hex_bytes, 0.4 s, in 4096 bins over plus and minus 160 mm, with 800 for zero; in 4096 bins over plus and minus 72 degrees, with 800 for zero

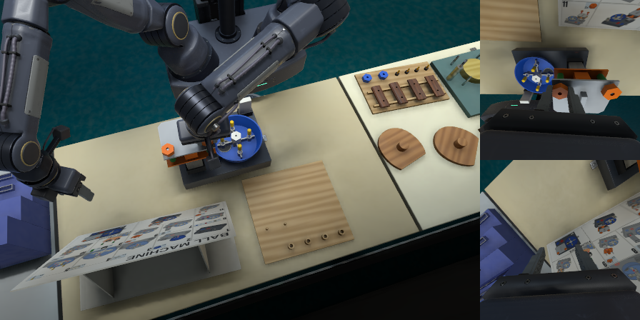R -393 687 227, 0 100 0, 98 0 -21, 60. L -87 682 366, -5 97 24, -98 0 -20, 29. Base. Camera 913, 0 91 41, 100 0 0

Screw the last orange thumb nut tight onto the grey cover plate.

80080080080080080074380C7FD7FD8167FD852A3E800800800
